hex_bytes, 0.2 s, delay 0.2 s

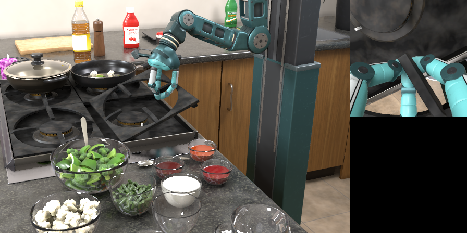R -43 498 1433, -10 99 -5, 65 10 75, 0, tips 0 -7 150, 7 4 151, -3 2 148. Base. Camera 582, 0 37 93, 100 -1 0

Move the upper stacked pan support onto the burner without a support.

82179A8677D07DC849C12800800800800800800800800800800800800
